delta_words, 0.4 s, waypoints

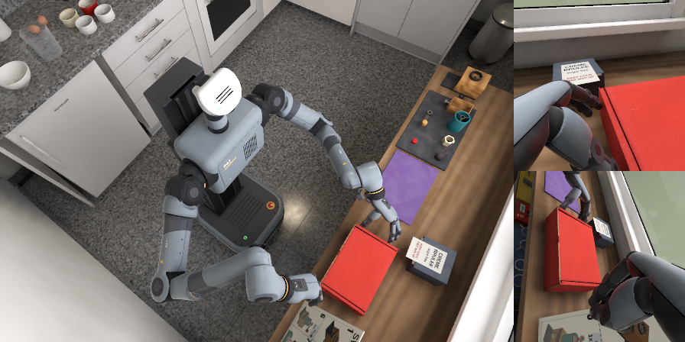R 80 975 66, 11 96 -26, 96 -4 27, 0, tips 16 41 122, 24 52 125, 6 51 124, -13 52 121. L 352 1118 276, -24 82 -52, -86 7 50, 89, tips 17 6 124, 28 -99 125, 6 -100 125, -17 -99 121. Base. Camera 1175, -6 90 43, 100 6 0

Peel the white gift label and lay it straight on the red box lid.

R right 1 away 1t500501499i500498500m500499500r500500500 L right 27 up 20 tipaway 2 ccw 4 tipright 14 close 34t500483500i498518500m500520500r502521500 B500500500
